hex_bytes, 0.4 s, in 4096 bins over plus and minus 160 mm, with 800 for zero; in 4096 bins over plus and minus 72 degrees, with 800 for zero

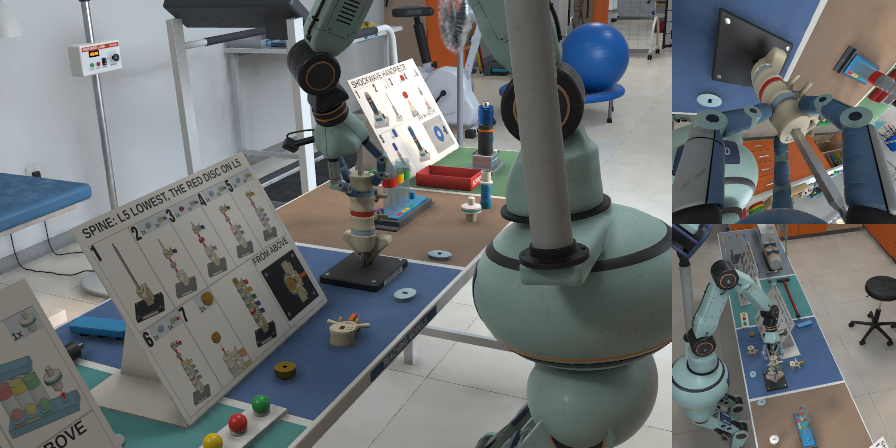R 21 403 1407, 26 89 37, 50 -46 73, 40, tips 0 -24 144, 27 10 146, -28 12 146. Base. Camera 590, -2 32 95, 100 5 0

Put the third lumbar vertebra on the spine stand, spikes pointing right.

80F7E57F88017DD846D348008008007FF7ED7FE800800800800800800
